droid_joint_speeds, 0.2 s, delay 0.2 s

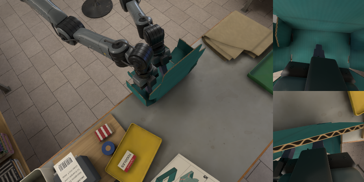R joints 55 -11 -9 49 -11 -95 24, 714 -79 73, 19 0 -98, 2 -100 0, 0. L joints 35 -7 -21 73 8 -78 8, 690 50 22, 51 -7 -86, -11 -99 2, 0. Torso joints 273. Base. Camera 929 -281 722, -35 22 -91, 65 76 -6

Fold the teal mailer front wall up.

[0.00, 0.00, 0.00, 0.00, 0.00, 0.00, 0.00, 1.00, -0.50, -0.09, 0.17, 0.63, 0.15, 0.24, 0.16, 0.64, 0.001, 0.000, 0.000, 0.00]
